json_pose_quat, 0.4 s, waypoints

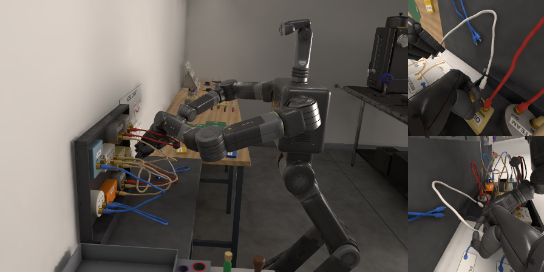R 572 -133 956, 72 1 -69, -1 100 0, 0, tips 16 37 106, 19 54 109, 7 45 63, -10 43 56, -22 42 51. L 637 25 954, 72 36 -60, 0 86 51, 0, tips 24 -42 104, 20 -50 104, 7 -45 63, -10 -44 56, -22 -42 51. Base. Camera 309 1445 1513, 3 -96 -29, -100 -4 4
{"right": {"position": [0.572, -0.133, 0.956], "rotation": [0.392, -0.006, 0.920, 0.002], "gripper": 0.000, "thumb": [0.016, 0.037, 0.106], "index": [0.019, 0.054, 0.109], "middle": [0.007, 0.045, 0.063], "ring": [-0.010, 0.043, 0.056], "little": [-0.022, 0.042, 0.051]}, "left": {"position": [0.637, 0.025, 0.954], "rotation": [0.378, 0.101, 0.888, 0.244], "gripper": 0.000, "thumb": [0.024, -0.042, 0.104], "index": [0.020, -0.050, 0.104], "middle": [0.007, -0.045, 0.063], "ring": [-0.010, -0.044, 0.056], "little": [-0.022, -0.042, 0.051]}, "base": [0.000, 0.000, 0.000]}

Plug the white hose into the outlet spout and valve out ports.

{"right": {"position": [0.575, -0.133, 0.954], "rotation": [0.390, -0.006, 0.921, 0.002], "thumb": [0.018, 0.046, 0.102], "index": [0.020, 0.046, 0.104], "middle": [0.007, 0.044, 0.063], "ring": [-0.010, 0.042, 0.056], "little": [-0.021, 0.041, 0.052]}, "left": {"position": [0.642, 0.030, 0.951], "rotation": [0.374, 0.101, 0.889, 0.244], "thumb": [0.021, -0.059, 0.093], "index": [0.023, -0.036, 0.095], "middle": [0.007, -0.045, 0.062], "ring": [-0.010, -0.044, 0.055], "little": [-0.021, -0.041, 0.051]}, "base": [0.001, 0.000, 0.000]}
